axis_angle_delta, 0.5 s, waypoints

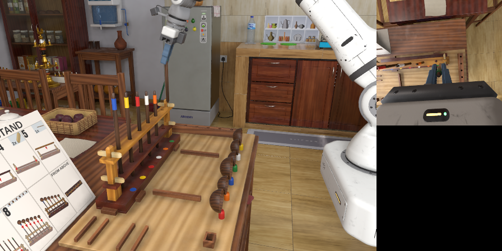R 686 -330 348, 33 -3 -94, -10 -100 0, 11. Base. Camera 393 785 542, 17 -92 -36, -98 -18 -1

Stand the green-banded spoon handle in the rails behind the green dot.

position: 1.0 0.6 -0.3; rotation: -0.18 -0.97 0.13 0.4; gripper: 0.0
base: 0.0 0.0 0.0
